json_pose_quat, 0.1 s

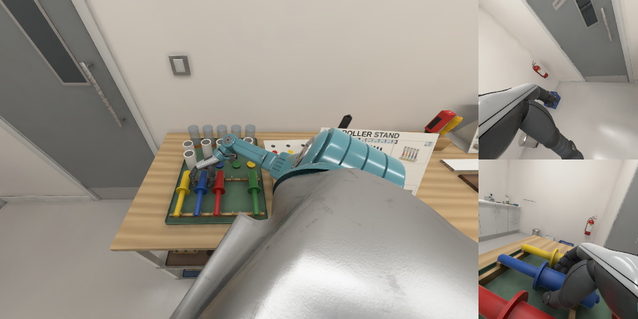R 432 -330 41, -15 54 -83, 82 53 20, 48, tips 15 15 125, 21 78 126, 4 78 126. L 458 334 529, 0 0 -100, -100 0 0, 96, tips 15 12 123, 21 -106 124, 4 -106 125. Base. Head -58 46. Camera 78 -69 618, 37 -59 -72, -85 -53 0
{"right": {"position": [0.432, -0.330, 0.041], "rotation": [0.195, -0.433, -0.853, -0.216], "gripper": 0.048, "thumb": [0.015, 0.015, 0.125], "index": [0.021, 0.078, 0.126], "middle": [0.004, 0.078, 0.126]}, "left": {"position": [0.458, 0.334, 0.529], "rotation": [0.000, 0.707, -0.707, 0.000], "gripper": 0.096, "thumb": [0.015, 0.012, 0.123], "index": [0.021, -0.106, 0.124], "middle": [0.004, -0.106, 0.125]}, "base": [0.000, 0.000, 0.000], "head": [-1.015, 0.799]}

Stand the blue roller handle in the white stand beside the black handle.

{"right": {"position": [0.432, -0.331, 0.041], "gripper": 0.044, "thumb": [0.015, 0.019, 0.125], "index": [0.021, 0.075, 0.126], "middle": [0.004, 0.075, 0.126]}}
